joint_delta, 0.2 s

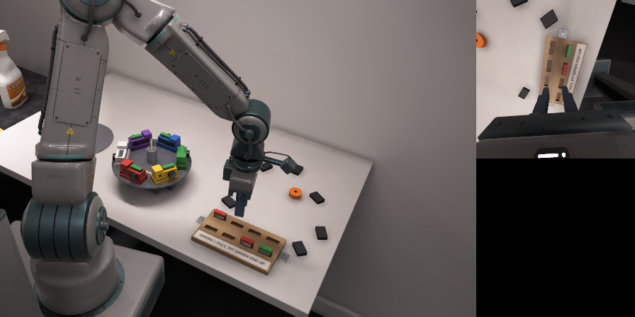R joints -16 30 -73 130 40 48 5, 314 -255 104, -1 0 -100, -100 -2 1, 25. Torso joints 486. Camera -363 -355 759, 78 14 -61, 23 -97 8

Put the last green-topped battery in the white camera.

R637542557473545495464500
